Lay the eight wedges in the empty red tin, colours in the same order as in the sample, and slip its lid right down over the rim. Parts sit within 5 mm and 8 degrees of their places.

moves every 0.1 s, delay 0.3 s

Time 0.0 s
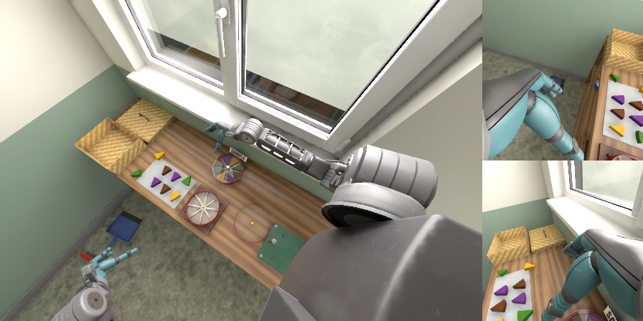C564 R467665355439575476461497592096t515488623i521606624m504606625r487607622e585640300 L394669244522580555596472503096t515512623i521394624m504394625r487393622e471644154

hold
Rm500498500
Ri498500500m500481499r500489501
Ri496500500m500456485r500458494
Ri495500500m502446462r502437467
Rm502460457r503451448
Ri498500500m502484470r502480458
Rr501497480
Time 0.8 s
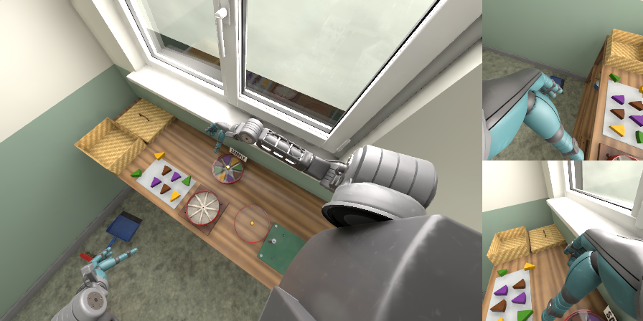C564 R467665355439575476461497592080t515488623i517606624m504560608r488561612e585640300 L394669244522580555596472503096t515512623i521394624m504394625r487393622e471644154

Rm500499494r500499493
Rm500500496r500500495
Rm500500497 B501500503
B502500511
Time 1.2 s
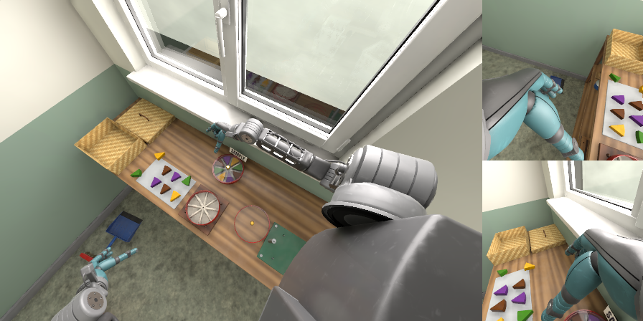C564 R467665355439575476461497592072t515488623i515605624m506544577r490540569e585640300 L394669244522580555596472503096t515512623i521394624m504394625r487393622e471644154

B505500522
B508500533
B511499543
B513499553
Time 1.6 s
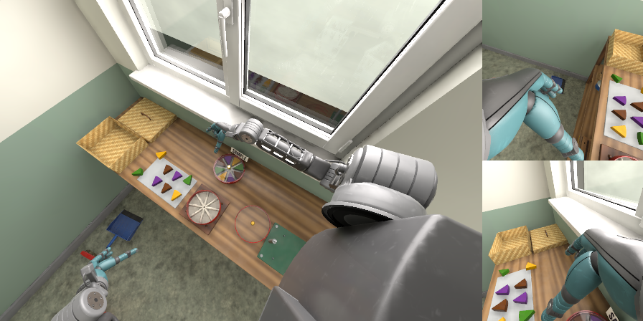C564 R465665354439576475459497591072t515488623i515606624m506544575r490540566e583640301 L394669242521580555596472504096t515512623i521394624m504394625r487393622e471644153

B515499562
B516498569
B518496575
B519495580
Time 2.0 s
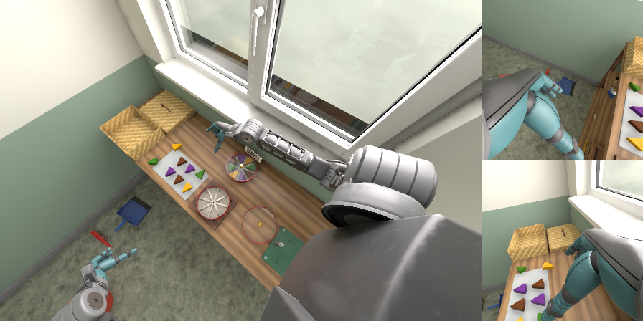C564 R463663353439576475459497591072t515488623i515606624m506544575r490540566e585639298 L393667241521580556596472504096t515512623i521394624m504394625r487393622e469643153

B520494583
B520493585
B519491585
B518490583
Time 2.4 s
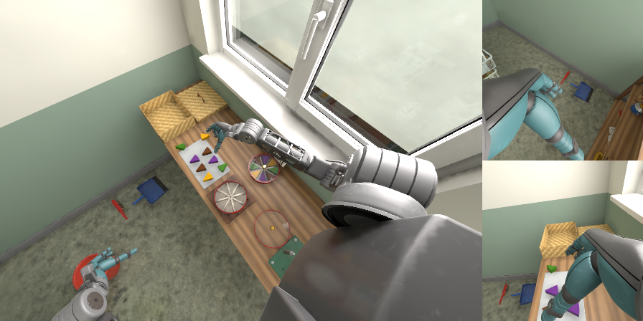C565 R457666348440575473456497590072t515488623i515606624m506544575r490540566e578641300 L391670233519580556596472508096t515512623i521394624m504394625r487393622e472646148

B517490579
B516490574
B513490569
B511491561
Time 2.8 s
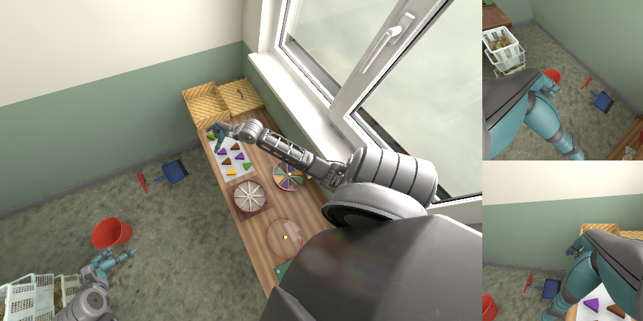C565 R456666348440576473456497590072t515488623i515606624m506544575r490540566e576641300 L389670234519580556596472508096t515512623i521394624m504394625r487393622e470645148

B509492553
B507493543
B505494533
B503496521
